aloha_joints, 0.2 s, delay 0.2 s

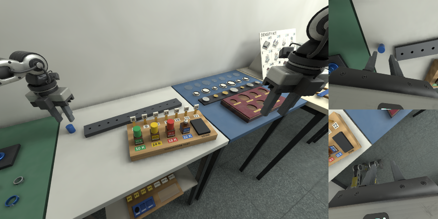R joints 127 66 -115 108 -74 94 39, 400 -322 1002, 0 0 -100, 0 -100 0, 40. L joints 95 55 -99 79 -86 86 23, 509 357 896, 0 -1 -100, 0 -100 1, 34. Torso joints 354. Base. Camera 126 -3 1238, 78 -3 -63, -4 -100 0
[1.665, 0.958, -1.725, 1.372, -1.496, 1.504, 0.409, 0.31, 2.216, 1.152, -2.012, 1.879, -1.289, 1.646, 0.677, 0.37, 0.354, 0.000, 0.000, 0.000]

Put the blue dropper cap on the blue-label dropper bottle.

[1.628, 0.960, -1.734, 1.355, -1.516, 1.465, 0.467, 0.31, 2.216, 1.151, -2.012, 1.879, -1.289, 1.646, 0.677, 0.37, 0.354, 0.000, 0.000, 0.000]
